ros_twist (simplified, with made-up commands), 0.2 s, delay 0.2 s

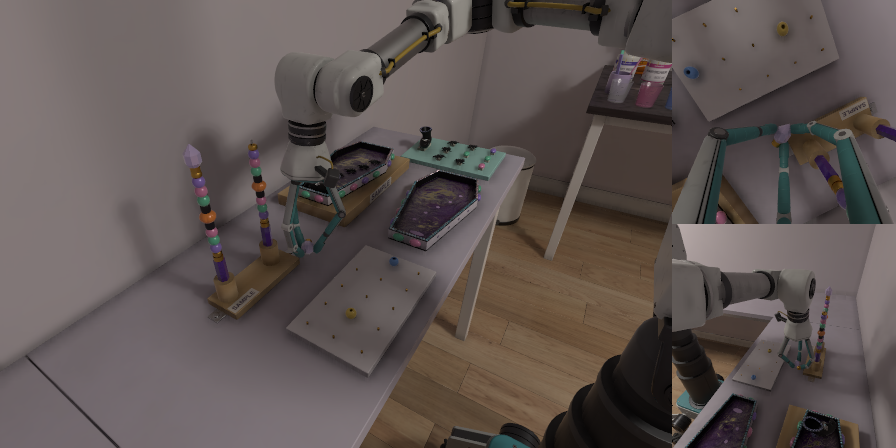R 538 3 50, 2 11 -99, 82 57 8, 20, tips 0 -18 199, 14 8 199, -14 8 199. Camera 167 430 492, 47 -67 -57, -83 -56 -3

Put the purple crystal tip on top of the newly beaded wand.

twist: {linear: {x: 0.005, y: 0.001, z: 0.133}, angular: {x: 0.56, y: 0.42, z: 0.00}}
gripper: {position: 0.005}
thumb: {thumb_x: 0.000, thumb_y: 0.000, thumb_z: 0.000}
index: {index_x: 0.000, index_y: 0.000, index_z: 0.000}
middle: {middle_x: 0.000, middle_y: 0.000, middle_z: 0.000}
